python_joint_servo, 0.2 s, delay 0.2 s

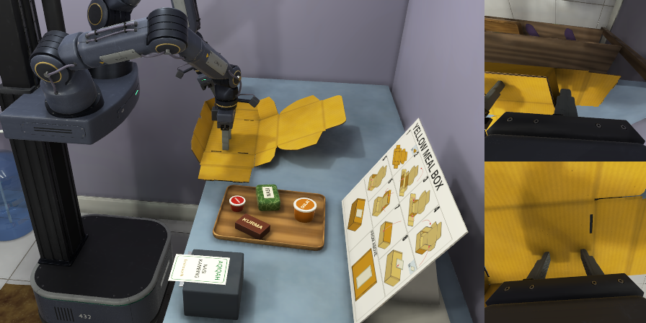R joints 2 70 28 88 -66 52 -119, 491 -31 815, 0 0 -100, 4 -100 0, 60. L joints -28 51 -31 127 -1 -17 9, 441 174 860, 44 0 -90, -2 100 0, 0. Torso joints 577. Base. Camera 684 -1390 1593, -9 84 -53, 99 11 2
right.servo_j([0.038, 1.229, 0.486, 1.531, -1.150, 0.907, -2.068])
right.gripper.move(0.060)
left.servo_j([-0.486, 0.893, -0.541, 2.218, -0.010, -0.300, 0.158])
left.gripper.move(0.000)
torso.move(0.577)
base.move(0.000, 0.000, 0.000)

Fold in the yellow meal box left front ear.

right.servo_j([0.040, 1.238, 0.481, 1.530, -1.152, 0.902, -2.068])
left.servo_j([-0.395, 0.875, -0.531, 2.244, -0.069, -0.356, 0.131])
